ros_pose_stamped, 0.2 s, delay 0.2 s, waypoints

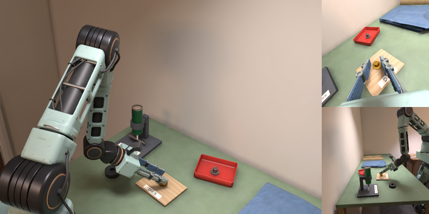R 493 31 857, 64 -48 -60, -60 -80 0, 35. Base. Camera -191 -488 1668, 68 52 -52, 63 -78 3
pose: {position: {x: 0.4925, y: 0.0313, z: 0.8573}, orientation: {x: 0.850, y: -0.282, z: 0.422, w: 0.143}}
gripper: {position: 0.0348}
base: {forward: 0.0000, left: 0.0000, turn_left: 0.000}

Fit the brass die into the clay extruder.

pose: {position: {x: 0.4943, y: 0.0313, z: 0.8501}, orientation: {x: 0.850, y: -0.276, z: 0.427, w: 0.138}}
base: {forward: -0.0006, left: -0.0001, turn_left: 0.000}
